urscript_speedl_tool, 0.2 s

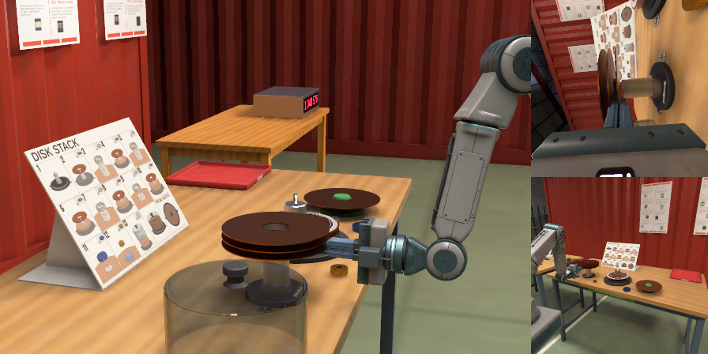R 99 441 1246, -95 0 30, 0 100 0, 2. Base. Camera 547, 0 24 97, 100 0 0

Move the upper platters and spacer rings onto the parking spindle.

speedl(in_tool([0.000, 0.014, -0.003, 0.00, 0.00, 0.00]), a=5)
rq_move(255)
set_base([0.000, 0.000, 0.00])
